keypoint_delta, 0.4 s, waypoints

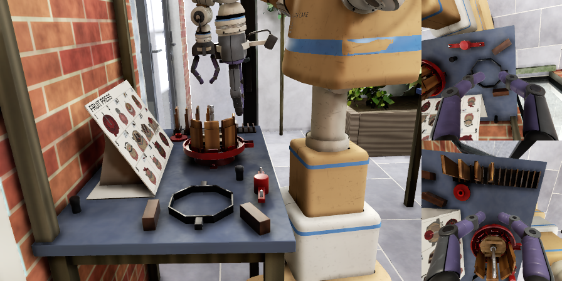R -28 202 1315, 1 99 14, 100 -1 -1, 20, tips 0 -19 146, 0 18 147. L 52 165 708, 9 99 7, -14 8 -99, 22, tips 0 19 146, 0 -19 146. Base. Camera 441, -2 32 95, 100 5 0

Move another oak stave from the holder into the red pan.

R500584582494496520503497516i500500500 L500500501499500495500499504i500499500 B500500500
